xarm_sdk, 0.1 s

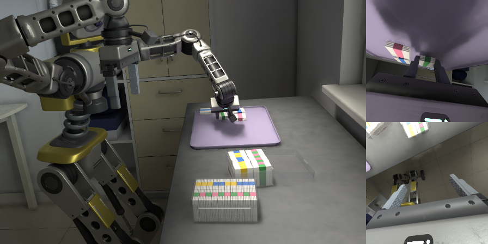R 317 -342 308, 0 0 -100, 0 -100 0, 110. L 438 323 33, -18 68 -71, -97 -26 0, 37. Base. Camera 664 -1103 518, -26 91 -33, 97 24 -8
right.set_servo_cartesian([316.6, -342.4, 308.4, 179.9, 0.1, 0.0])
right.set_gripper_position(850)
left.set_servo_cartesian([437.8, 323.4, 33.1, -179.7, 45.1, -74.6])
left.set_gripper_position(288)
base.move(0.0, 0.0, 0.0)

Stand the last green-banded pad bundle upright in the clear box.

right.set_servo_cartesian([316.5, -342.5, 308.5, 179.9, 0.0, 0.0])
left.set_servo_cartesian([441.3, 314.1, 68.4, -179.8, 42.6, -74.7])
left.set_gripper_position(280)
